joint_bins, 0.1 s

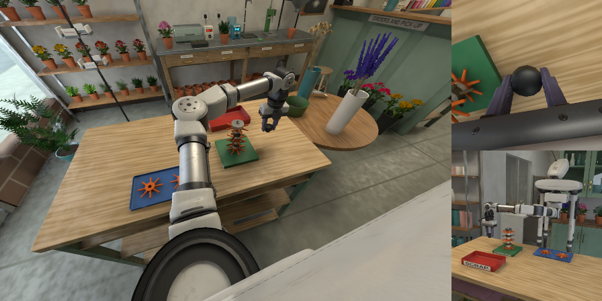R joints 4 100 91 77 80 92 -71, 681 -410 105, 0 1 -100, -18 -98 -1, 39. Torso joints 631. Base. Camera 243 -28 560, 62 -24 -75, -36 -93 0

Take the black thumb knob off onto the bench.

129 122 131 128 133 124 130 69 129 128 128 128
